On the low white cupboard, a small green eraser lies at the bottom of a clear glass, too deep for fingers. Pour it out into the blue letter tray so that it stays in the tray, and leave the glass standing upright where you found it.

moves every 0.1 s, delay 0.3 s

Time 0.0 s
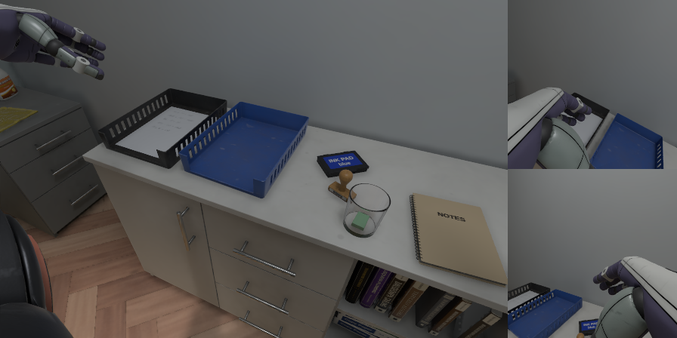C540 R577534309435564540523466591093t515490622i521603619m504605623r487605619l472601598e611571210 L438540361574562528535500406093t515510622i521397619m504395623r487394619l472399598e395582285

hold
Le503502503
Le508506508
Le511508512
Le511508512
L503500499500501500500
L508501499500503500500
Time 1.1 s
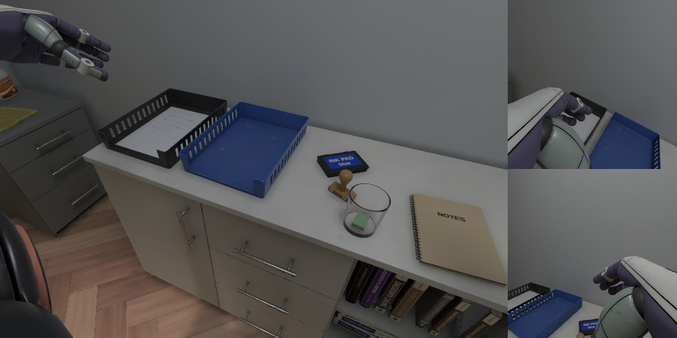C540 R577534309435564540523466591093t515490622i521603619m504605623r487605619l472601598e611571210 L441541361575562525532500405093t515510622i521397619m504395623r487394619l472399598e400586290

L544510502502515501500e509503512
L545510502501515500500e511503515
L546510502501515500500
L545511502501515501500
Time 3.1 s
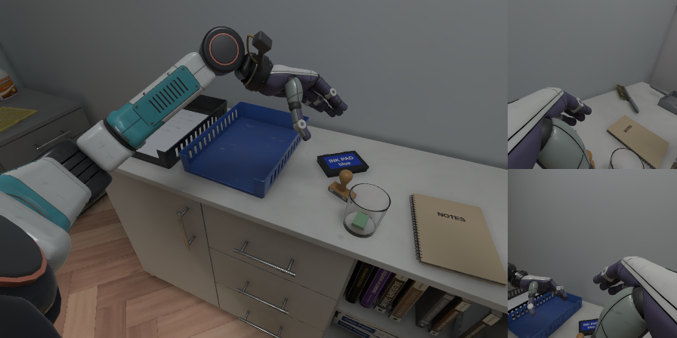C540 R577534309435564540523466591093t515490622i521603619m504605623r487605619l472601598e611571209 L536570364553568450426508433093t515510622i521397619m504395623r487394619l472398598e429575328

L529517498502517501500
L525518497502517501500
L521518495502517501500
L517517494502517501500
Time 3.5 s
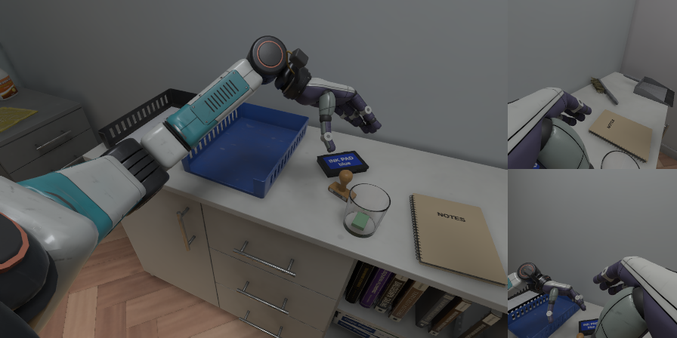C540 R577534309435564540523466591093t515490622i521603619m504605623r487605619l472601598e611571209 L549577363539570440413508452093t515510622i521397619m504395623r487394619l472398598e450578333

L511514494502514501500
L506511495502511500500
L503508497501508500500
L501505498500505501500
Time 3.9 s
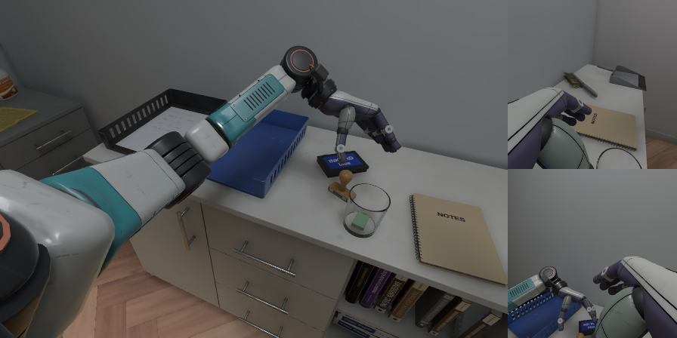C540 R577534309435564540523466591093t515490622i521603619m504605623r487605619l472601598e611571209 L558585361521572434403507477093t515510622i521397619m504395623r487394619l472398598e467576335

L501502498
L500500499501501500500
hold
hold
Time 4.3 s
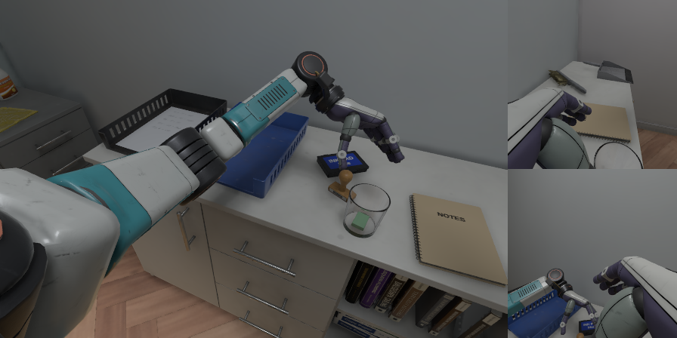C540 R577534309435564540523466591093t515490622i521603619m504605623r487605619l472601598e611571209 L559589359511573432401507491093t515510622i521397619m504395623r487394619l472398598e474574335

L500504498
L500509495
L500517490
L501522487
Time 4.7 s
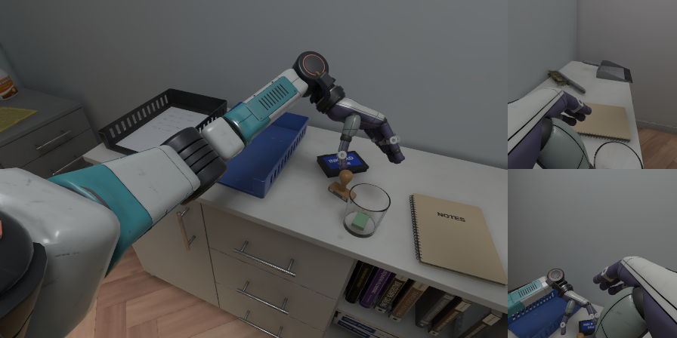C540 R577534309435564540523466591093t515490622i521603619m504605623r487605619l472601598e611571209 L560589359511573433401507491093t515510622i521397619m504395623r487394619l472398598e474574335

L501524486
L501523488
L501520489
L501517490
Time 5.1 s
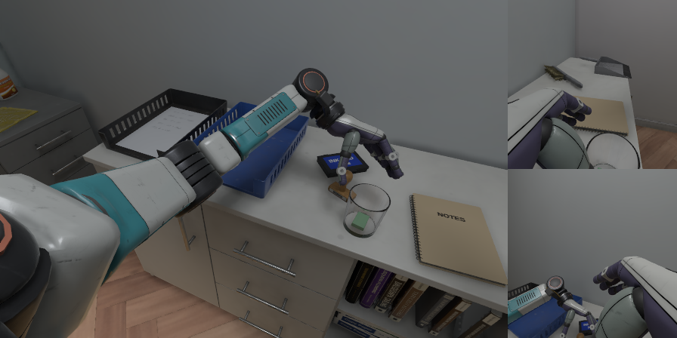C540 R577534309435564540523466591093t515490622i521603619m504605623r487605619l472601598e611571209 L560598354511573433401507491093t515510622i521397619m504395623r487394619l472398598e472579333

L500514492
L500511493
L500508495
L500505497
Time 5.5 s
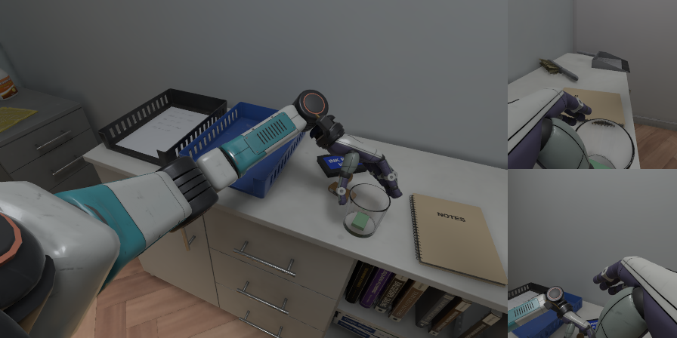C540 R577534309435564540523466591093t515490622i521603619m504605623r487605619l472601598e611571209 L560606350511573433401507491093t515510622i521397619m504395623r487394619l472398598e470584330

hold
hold
hold
hold
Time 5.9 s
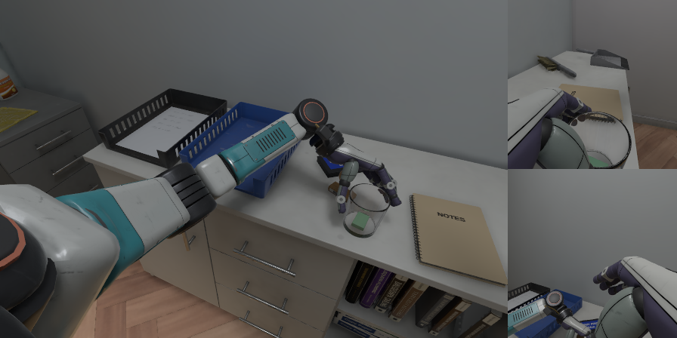C540 R577534309435564540523466591093t515490622i521603619m504605623r487605619l472601598e611571209 L560610348511573433401507491093t515510622i521397619m504395623r487394619l472398598e470586328

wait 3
Lt500497500i500503501m500503500r500504500l500502501
Lt500495500i500504501m500505500r500505500l500503502
Li500504501m500505500r500505500
Lt500495500m500505500r500504500
Lt500495500m500505500r500505500l500503501
Lt500495500m500505500l500503502
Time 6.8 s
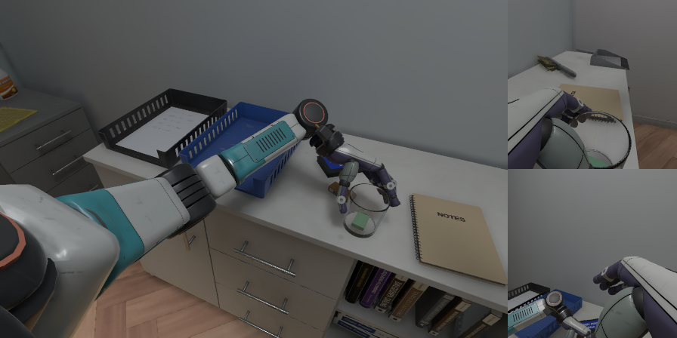C540 R577534309435564540523466591093t515490622i521603619m504605623r487605619l472601598e611571209 L560610348511573433401507491092t515506622i521400620m504399623r488399620l472401600e470586328

Lt500495500i500501501m500505500r500504500l500502501
Lt500501500i500504501m500505500r500504500l500499500
Lt500502500i500499500m500505500r500504500l500502501
Lt500502500i500497499m500505500r500504500l501503502
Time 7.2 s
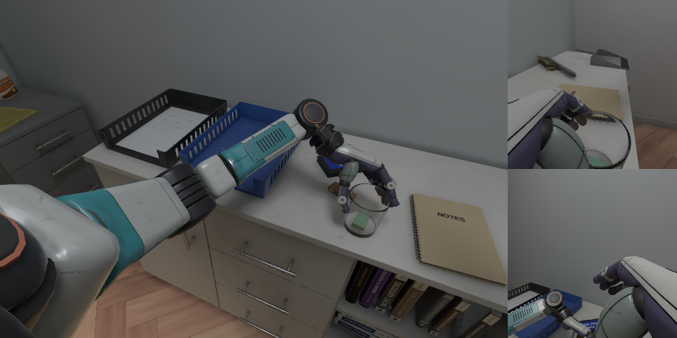C540 R577534309435564540523466591093t515490622i521603619m504605623r487605619l472601598e611571209 L560610348511573433401507491083t515501622i521401620m504404623r488404620l472404601e470586328

Lm500505500r500504500
Lm500505500r500504500l500504502
Lm500505500r500504500l500504502
Lt500499500m499500500r499500500l500503501
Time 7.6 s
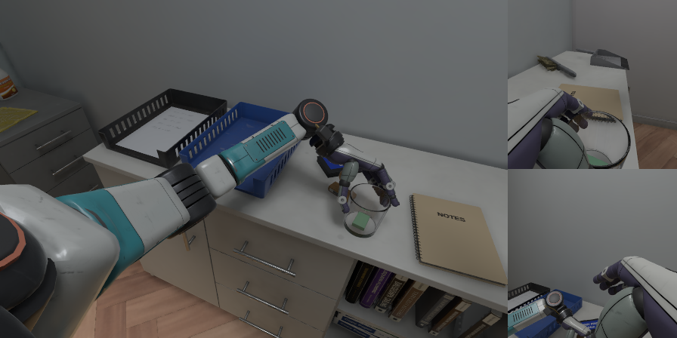C540 R577534309435564540523466591093t515490622i521603619m504605623r487605619l472601598e611571209 L560610348511573433401507491082t515502622i521401620m504410623r488408620l472405602e470586328

Lt500487501i500506502m500502500r500499500
Lt501475500i500512503m500505500
Lt501468497i499516503m500509499
Lm500511498
L500498500t501469496i499515502m501514498r500502500l500502501
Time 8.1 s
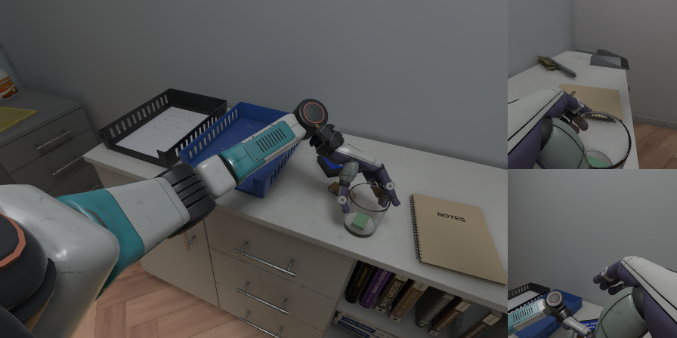C540 R577534309435564540523466591093t515490622i521603619m504605623r487605619l472601598e611571209 L560610348511573433401507491079t515500622i521400620m504413623r487411620l472410604e470586328

L500496500
L500492499i500512502
L500487499t502468496i500510502
L499483500
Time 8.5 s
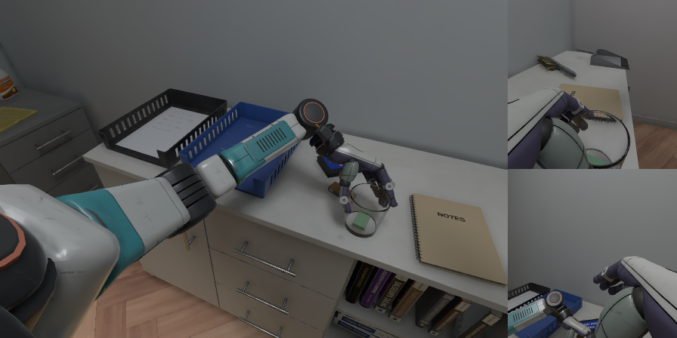C540 R577534309435564540523466591093t515490622i521603619m504605623r487605619l472601598e611571209 L560610348511573433401507491073t515497623i521405621m503413623r488411620l472410604e470586328

L499480501
L500480500
L500483500
L500489500t504467496
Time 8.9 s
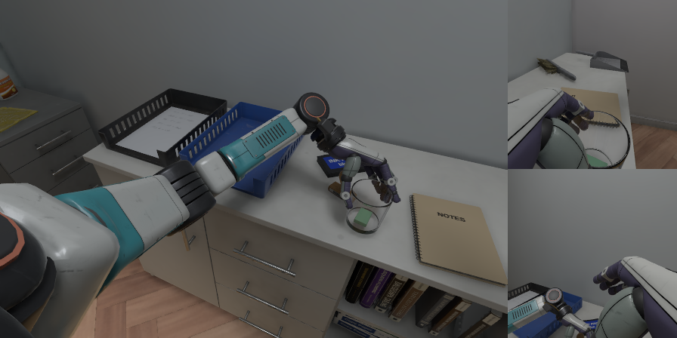C540 R577534309435564540523466591093t515490622i521603619m504605623r487605619l472601598e611571209 L560605348511573433401507491074t514498623i521405621m504414623r488413620l472412605e469585329

hold
hold
hold
L499494500
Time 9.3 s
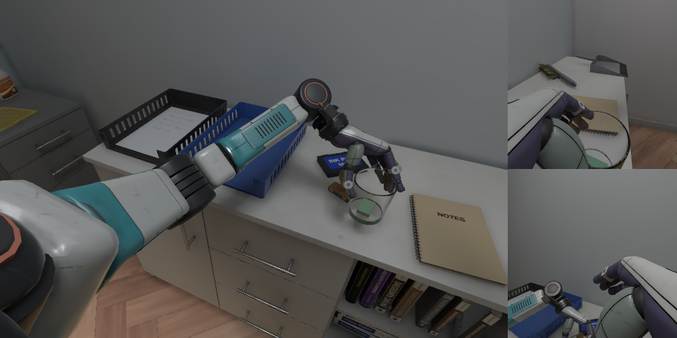C540 R577534309435564540523466591093t515490622i521603619m504605623r487605619l472601598e611571209 L561599348511573433401507491074t514498623i521405622m504414623r488413620l472412605e469583331

L498487501501500500500
L496478505505500501500
L493473509509501502500
L487471516513501502500t504467496m500512499
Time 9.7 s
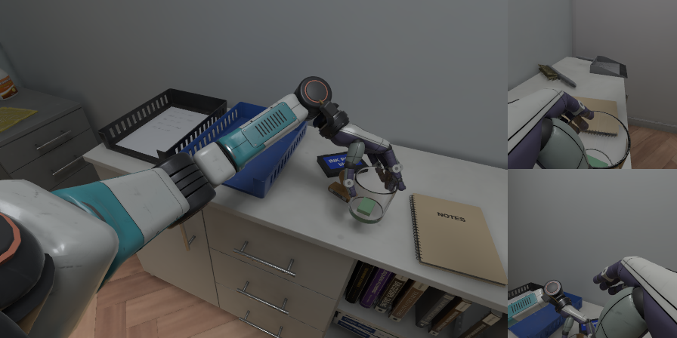C540 R577534309435564540523466591093t515490622i521603619m504605623r487605619l472601598e611571209 L560597348511573433401507491074t514498623i521405622m504414623r488413620l472412605e469583331

L483473522516501503500
L480479526517501504500e488477513
L479485528517502503500
L477490531517502503500
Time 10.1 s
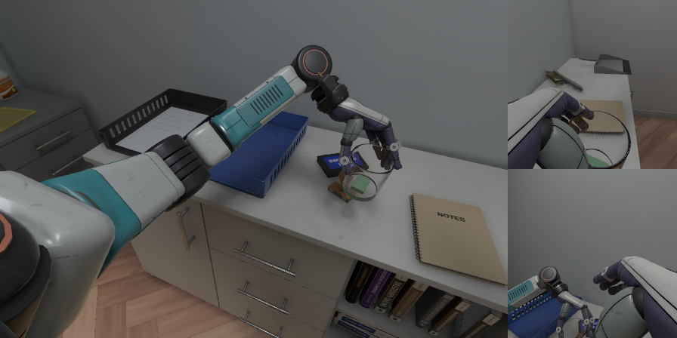C540 R577534309435564540523466591093t515490622i521603619m504605623r487605619l472601598e611571209 L556586354508583445400505493074t515498623i521405622m504414623r488413620l472412605e467577335

L476494533518501503500
L475497534517501503500
L474499535517501504500
L474500536517501504500
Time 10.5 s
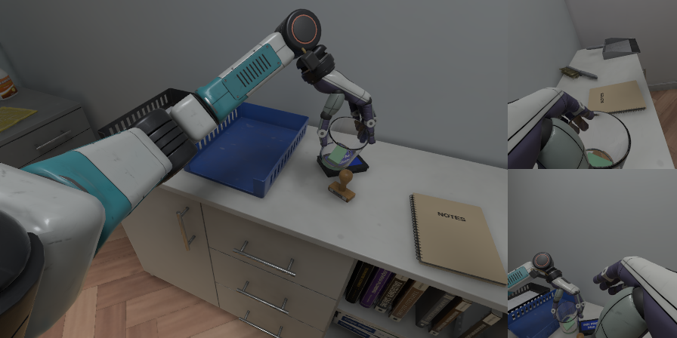C540 R577534309435564540523466591093t515490622i521603619m504605623r487605619l472601598e611571209 L546581368503595469400501496074t516498623i521405622m504414623r488413620l472412605e462568339

L473502536516501503500
L473504535516502503500
L474507535516502503500
L474511535516501503500
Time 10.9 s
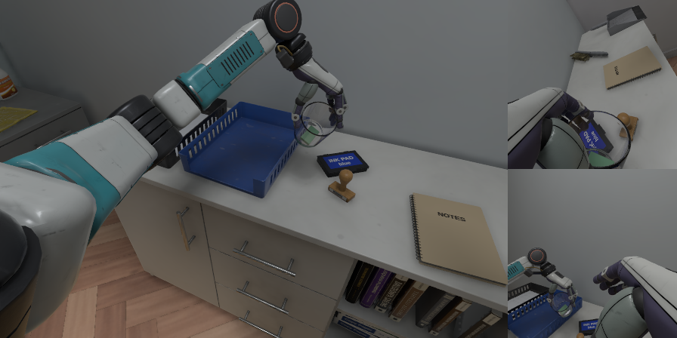C540 R577534309435564540523466591093t515490622i521603619m504605623r487605619l472601598e611571209 L535582385497600494400497498074t516498623i521405622m504414623r488413620l472412605e456563341

L474515534516501503500
L474518533516501503500t500467496i501511502
L476520532516501503500
L476521530517501504500
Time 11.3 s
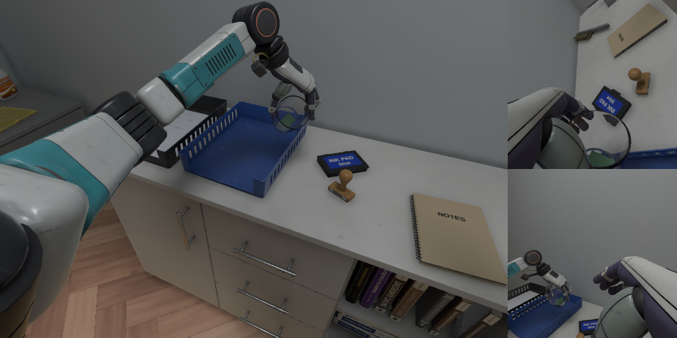C540 R577534309435564540523466591093t515490622i521603619m504605623r487605619l472601598e611571209 L523586402493598518400493499074t517498623i521405622m504414623r488413620l472412605e450561341

L477520529517501504500
L477518527518501503500
L478516525518502503500e484504494
L481513522518502504500e485503494
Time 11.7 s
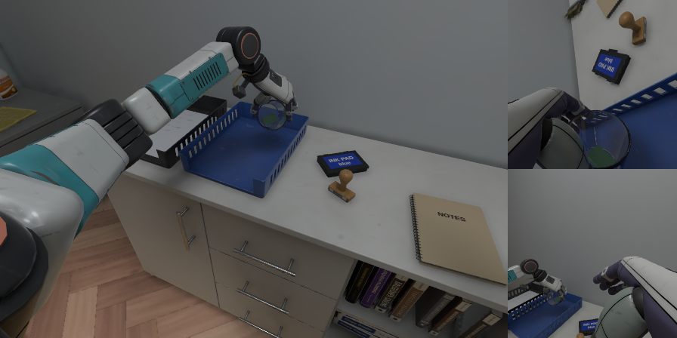C540 R577534309435564540523466591093t515490622i521603619m504605623r487605619l472601598e611571209 L513595415489592538401488498074t516498623i522405622m504414623r488413620l472412605e445564339

L483510519519501504500
L486509514519502503500
L488505510518502503500
L492504505518501504500
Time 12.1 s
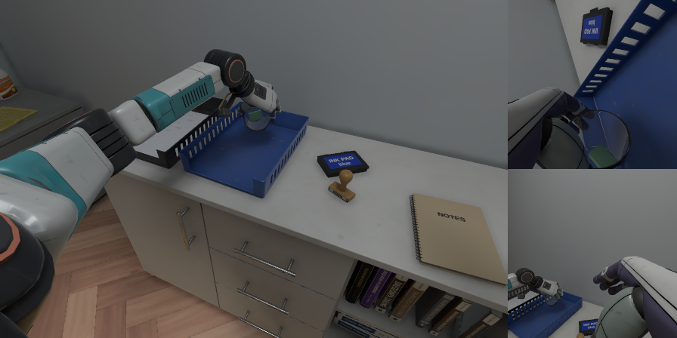C540 R577534309435564540523466591093t515490622i521603619m504605623r487605619l472601598e611571209 L502603429485575564402483497074t516498623i522405622m504414623r488413620l472412605e439566336

L495503500519501504500
L499504495519502503500
L501503492518502503500
L502504492518501504500
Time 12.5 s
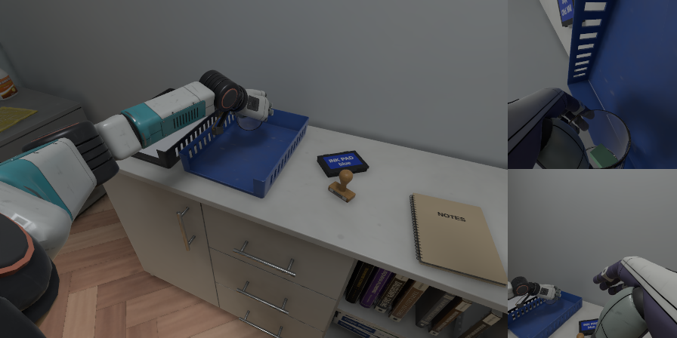C540 R577534309435564540523466591093t515490622i521603619m504605623r487605619l472601598e611571209 L498605434483554582402479493074t516498623i522405622m504414623r488413620l472412605e432569333

L501504493518501504500
L500503494515501503500
L500502495512501502500
L500501496509500502500
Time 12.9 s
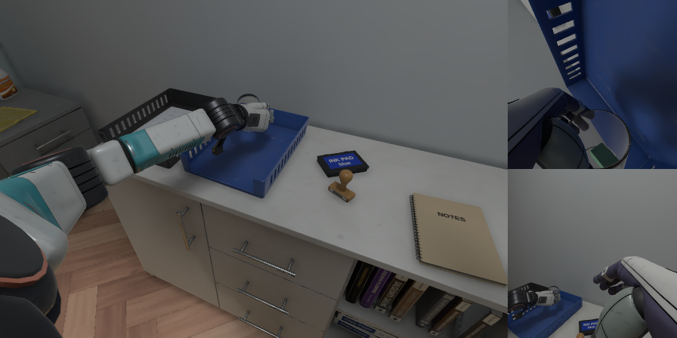C540 R577534309435564540523466591093t515490622i521603619m504605623r487605619l472601598e611571209 L498606432483532593403477490074t516498623i522405622m504414623r488413620l472412605e428576327

L500501497506500502500
hold
hold
hold
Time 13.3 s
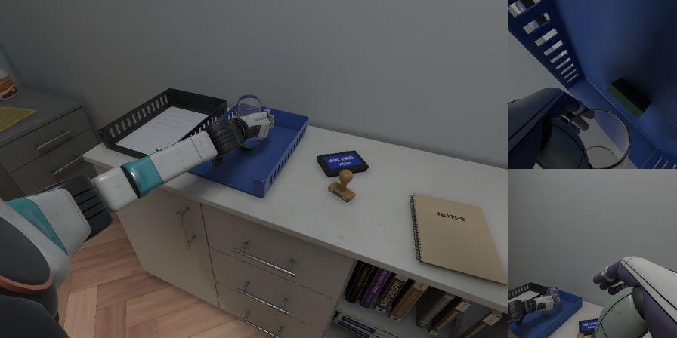C540 R577534309435564540523466591093t515490622i521603619m504605623r487605619l472601598e611571209 L498607429483513598404475487074t516498623i522405622m504414623r488413620l472412605e429585321

L500498500499500499500t501462494i499513502m500513498
L500497501497499499500t501459493i498515502m500514498
L499495503493499499500t501458492
L499493505489499498500i499516502
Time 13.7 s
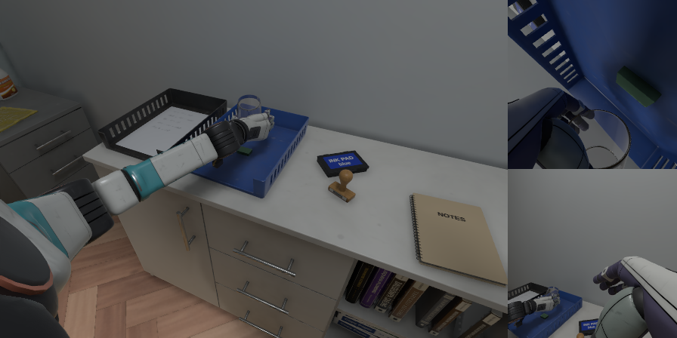C540 R577534309435564540523466591093t515490622i521603619m504605623r487605619l472601598e611571209 L498607429484512598404475487073t516498623i522405622m504414623r488413620l472412605e429587320

L498493506486499497500
L499494506483499497500
L501493504482498496500
L503493500482498496500
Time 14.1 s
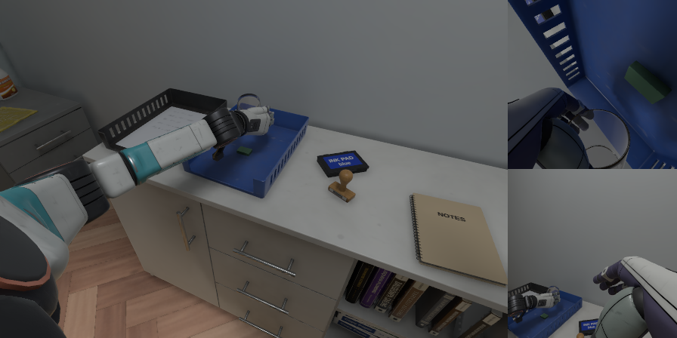C540 R577534309435564540523466591093t515490622i521603619m504605623r487605619l472601598e611571209 L498606431483525595404476489073t516497623i521405622m504414624r488413620l472412605e428580324

L507495495482499496500
L510493491482498496500
L514490485482498497500
L517487481483499497500
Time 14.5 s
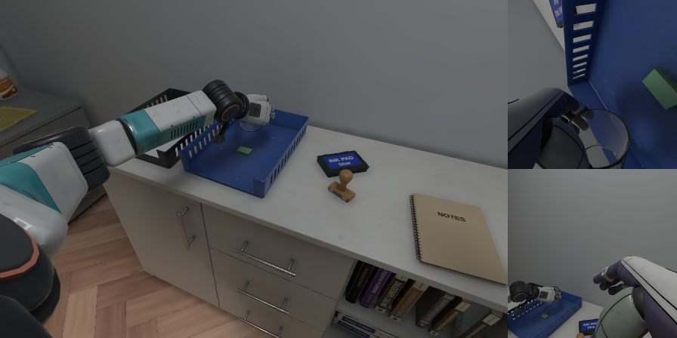C540 R577534309435564540523466591093t515490622i521603619m504605623r487605619l472601598e611571209 L499605432482551584403479492072t516497623i522405622m504414624r488413620l472412605e429569331

L519483477483499496500
L521480475483498496500
L522477473483498497500
L523475470484498497500
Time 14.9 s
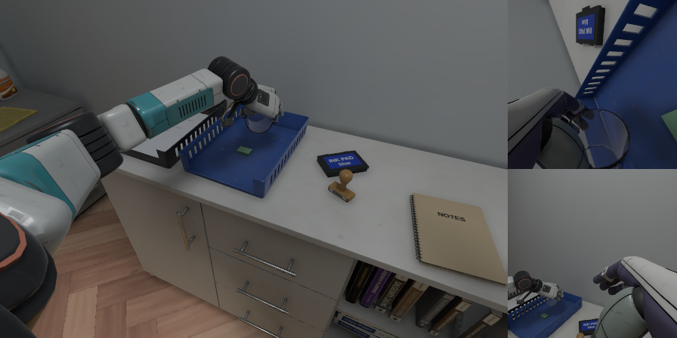C540 R577534309435564540523466591093t515490622i521603619m504605623r487605619l472601598e611571209 L506601424484573567402482496072t516497623i522405622m504414624r488413620l472412605e434566335

L524475469485498497500
L524476468485499497500
L525478467484499497500
L525480466484498497500
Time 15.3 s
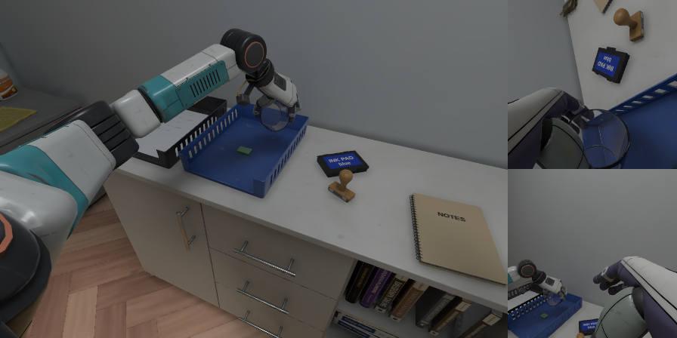C540 R577534309435564540523466591093t515490622i521603619m504605623r487605619l472601598e611571209 L516592411486588545401486497072t516497623i522405622m504414624r488413620l472412605e440563338

L526484465485498497500
L526489465485499497500
L526493464484499496500
L526494464484498496500
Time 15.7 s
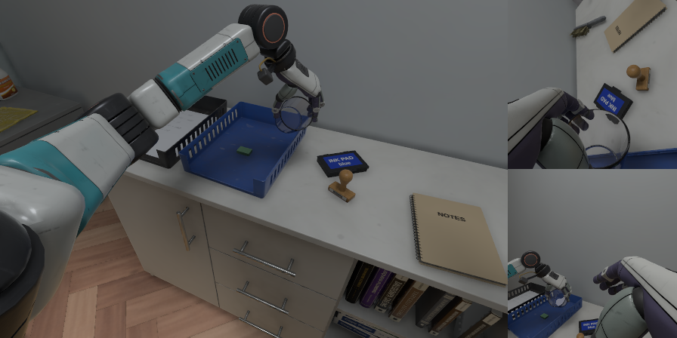C540 R577534309435564540523466591093t515490622i521603619m504605623r487605619l472601598e611571209 L527584395490597523401490497072t516497623i522405622m504414624r488413620l472412605e447562340

L526496464484498497500
L525497465484498497500
L525499466484499497500
L524502467483499497500
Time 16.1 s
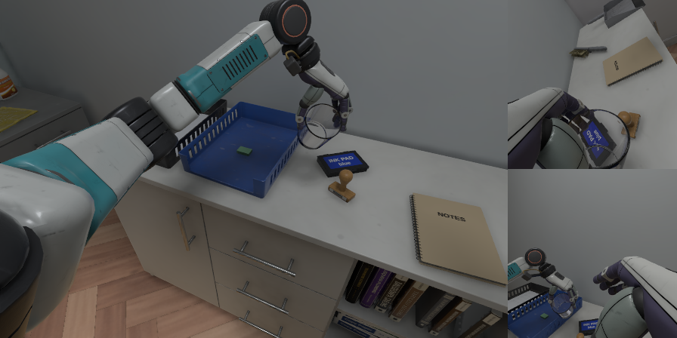C540 R577534309435564540523466591093t515490622i521603619m504605623r487605619l472601598e611571209 L539581379495600498400495497072t515497623i522405622m504413624r488413620l472412605e455564340

L523505469483498496500
L521510471483498496500
R499499500 L518518474483498496500
L516525477484499497500
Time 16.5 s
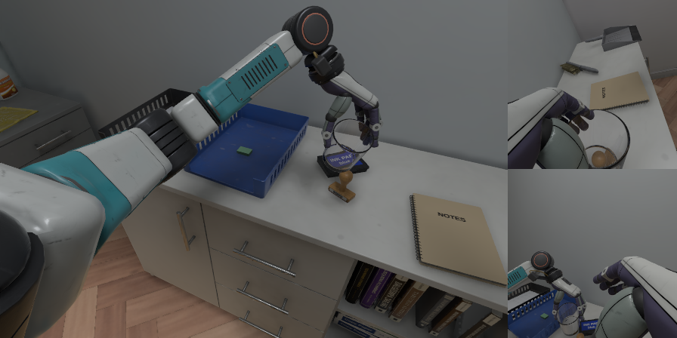C540 R577534309435564540523466591093t515490622i521603619m504605623r487605619l472601598e611571209 L549581365499597476400498496072t515497623i522405622m504413624r488413620l472412605e462568339

L513531483486499497500
L509533488489499498500
L504531494493499499500
L502526497497499499500
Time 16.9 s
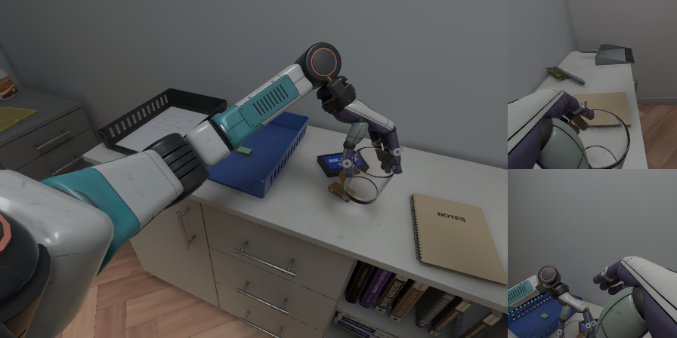C540 R577534309435564540523466591093t515490622i521603619m504605623r487605619l472601598e611571210 L558589352505588452400502493072t515497623i522405622m504413624r488413620l472412605e467576335

R500500499 L500520499
L500515500
L500511500
L500509500
